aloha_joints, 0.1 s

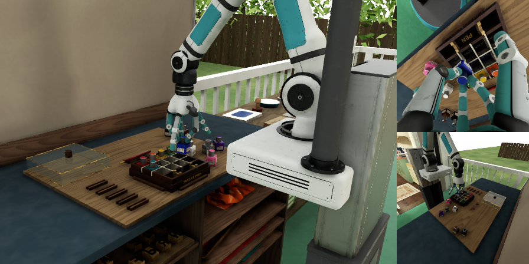R joints -2 15 128 -1 38 0, 465 12 133, 0 -1 -100, 100 4 0, 17, tips 0 -17 146, 90 -29 144, 9 13 147, -10 14 147, -98 -32 142. Torso joints 784. Base. Camera -302 942 560, 57 -76 -32, -79 -61 4
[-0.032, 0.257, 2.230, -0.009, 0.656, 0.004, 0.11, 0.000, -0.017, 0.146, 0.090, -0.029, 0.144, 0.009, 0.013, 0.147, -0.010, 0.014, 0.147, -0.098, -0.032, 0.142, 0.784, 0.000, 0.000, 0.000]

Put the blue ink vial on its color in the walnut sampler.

[-0.125, 0.306, 2.159, 0.004, 0.678, 0.213, 0.02, 0.000, -0.010, 0.143, 0.091, -0.029, 0.144, 0.006, 0.008, 0.144, -0.006, 0.008, 0.144, -0.100, -0.032, 0.140, 0.784, 0.000, 0.000, 0.000]
